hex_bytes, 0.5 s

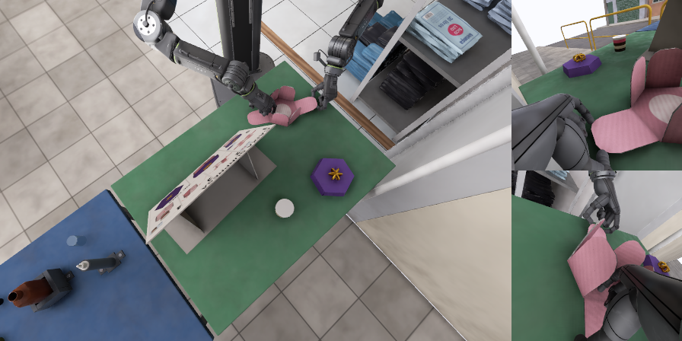R 44 840 496, -3 100 0, 97 3 -25, 44, tips 13 1 101, 12 77 102, 5 37 62, -9 34 55, -18 33 50. L 241 838 528, -45 89 -12, -27 -1 96, 25, tips 12 -14 90, 13 -66 91, 5 -37 56, -8 -35 50, -18 -34 45. Base. Camera 1652, 2 96 29, 100 -2 0

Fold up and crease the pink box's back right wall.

80080080080080080064780080080080A8227F980080080080080080080080080096480373F80BA15805E07800800800800800800800800800800800800800800800800800800
